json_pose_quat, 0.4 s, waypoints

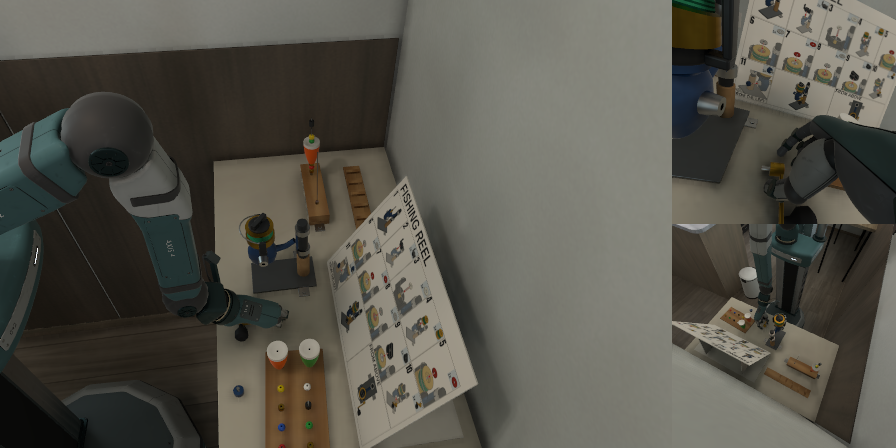R 512 99 17, 7 35 -94, 95 -30 -4, 20, tips 14 21 124, 21 72 125, 6 39 77. Base. Camera 556 -442 973, 11 63 -77, 99 -12 4
{"arm": {"position": [0.512, 0.099, 0.017], "rotation": [0.122, -0.797, -0.577, -0.132], "gripper": 0.020, "thumb": [0.014, 0.021, 0.124], "index": [0.021, 0.072, 0.125], "middle": [0.006, 0.039, 0.077]}, "base": [0.000, 0.000, 0.000]}

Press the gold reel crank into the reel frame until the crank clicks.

{"arm": {"position": [0.511, 0.097, 0.016], "rotation": [0.125, -0.799, -0.573, -0.135], "gripper": 0.019, "middle": [0.006, 0.037, 0.083]}}
